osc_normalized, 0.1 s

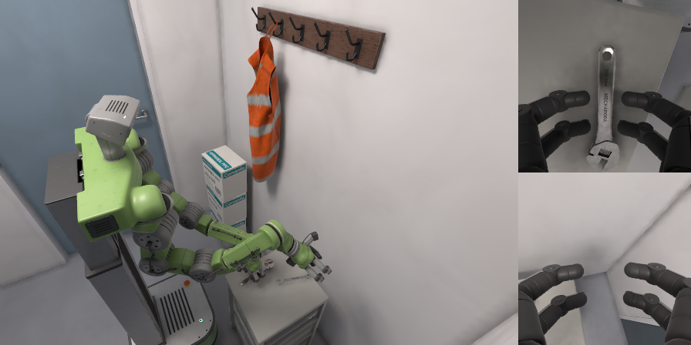R 548 -500 1002, 63 -39 -67, -26 -92 30, 42, tips 18 -29 130, 18 29 131, -18 29 131, -18 -29 131. L 423 -220 647, -1 1 -100, -15 99 1, 32, tips 18 25 130, 18 -23 129, -18 -23 129, -18 23 129. Camera 83 -819 1824, 41 67 -62, 87 -50 2

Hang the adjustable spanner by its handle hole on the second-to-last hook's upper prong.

[0.000, 0.000, 0.000, 0.000, 0.000, 0.000, 0.33, 0.000, 0.000, 0.000, 0.000, 0.000, 0.000, 0.000, 0.000, 0.000, 0.000, 0.000, 0.000, 0.001, 0.001, -0.048, 0.000, 0.000, 0.000, 0.51, 0.000, 0.000, 0.000, 0.000, 0.000, 0.000, 0.000, 0.000, 0.000, 0.000, 0.000, 0.000]
